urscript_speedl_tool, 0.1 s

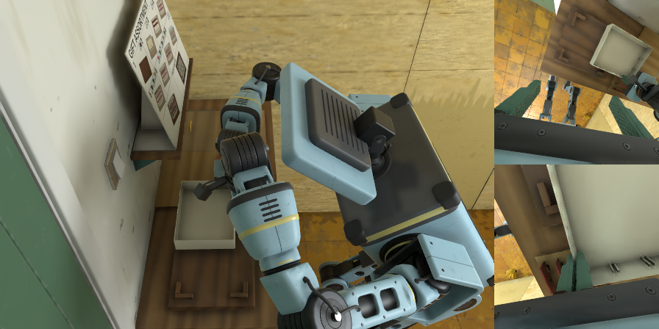R -52 1058 904, 0 100 1, -100 0 -1, 3. L -24 779 611, -5 99 16, -18 -16 97, 110. Camera 1150, -1 72 69, 100 1 0

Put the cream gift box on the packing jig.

speedl(in_tool([0.247, -0.049, -0.007, 0.00, 0.00, 0.00]), a=5) # right
rq_move(255) # right
speedl(in_tool([0.000, 0.000, 0.000, 0.00, 0.00, 0.00]), a=5) # left
rq_move(0) # left
